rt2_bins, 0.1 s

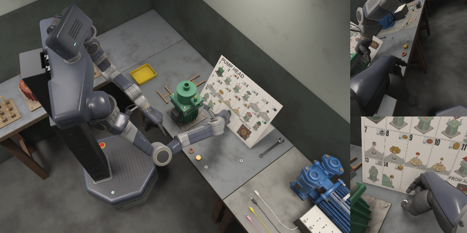R 623 -149 48, -14 49 -86, 96 29 0, 13, tips 15 27 125, 15 66 126, 6 44 74, -10 40 66, -21 39 60. L 277 -143 88, -11 -23 -97, -74 67 -7, 72, tips 15 13 123, 15 -105 124, 6 -43 75, -10 -40 66, -21 -39 60. Base. Camera 186 -902 1466, 14 50 -86, 95 -31 -3

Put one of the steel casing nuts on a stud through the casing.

0 128 128 126 128 128 128 221 128 128 128 128 128 128 128 128 128 128 128 128 128 128 128 128 128 128 128 128 128 63 128 128 128 128 128 128 128 128 128 128 128 128 128 128 128 128 128 128
